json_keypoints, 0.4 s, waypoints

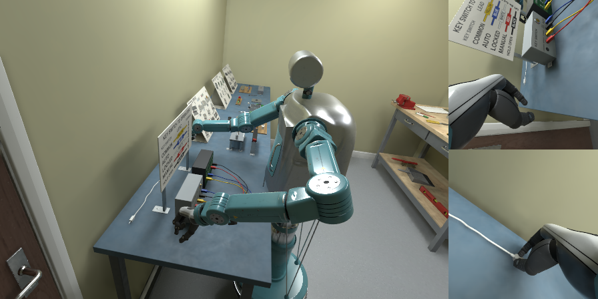R 670 -242 15, 8 17 -98, 100 -5 7, 0, tips 16 36 124, 16 57 125, 6 44 71. L 449 464 132, 36 24 -90, -66 75 -7, 9, tips 15 -29 124, 16 -65 125, 6 -43 74. Base. Camera 287 1014 770, 7 -88 -48, -99 -12 8
{"right": {"points": [660.9, -262.3, 133.0, 660.4, -241.6, 14.4, 680.3, -242.6, 15.8], "thumb": [15.5, 36.0, 123.8], "index": [16.0, 56.7, 125.2], "middle": [6.1, 43.6, 71.3]}, "left": {"points": [406.0, 435.2, 240.4, 439.6, 474.7, 131.2, 459.1, 452.7, 133.2], "thumb": [15.3, -29.5, 124.2], "index": [15.7, -64.5, 125.4], "middle": [6.5, -43.2, 74.1]}, "base": [0.0, 0.0, 0.000]}

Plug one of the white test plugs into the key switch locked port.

{"right": {"points": [658.6, -266.8, 133.6, 658.1, -246.0, 15.0, 678.0, -246.9, 16.4], "thumb": [16.4, 47.9, 119.6], "index": [18.0, 44.7, 120.7], "middle": [6.2, 43.8, 65.5]}, "left": {"points": [406.1, 435.2, 240.4, 439.7, 474.7, 131.2, 459.2, 452.7, 133.2], "thumb": [15.6, -28.8, 124.2], "index": [15.5, -64.4, 125.3], "middle": [6.5, -43.3, 74.3]}, "base": [-0.1, 0.0, 0.000]}
